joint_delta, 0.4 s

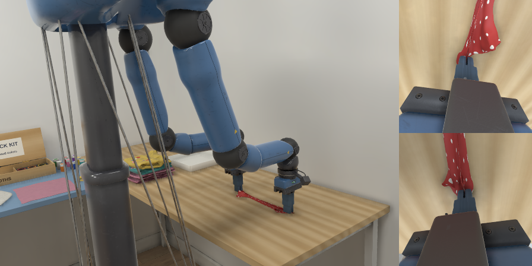R joints -21 15 70 1 -85 -81, 492 -53 813, 0 1 -100, 98 21 0, 2. L joints 2 4 85 0 -88 -85, 460 229 814, 1 0 -100, -99 -13 -1, 2. Torso joints 777. Base. Camera -304 -1041 1368, 42 88 -20, 89 -44 -7

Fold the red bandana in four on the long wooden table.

R513500493496504487499 L516500493497503485498 B500500500
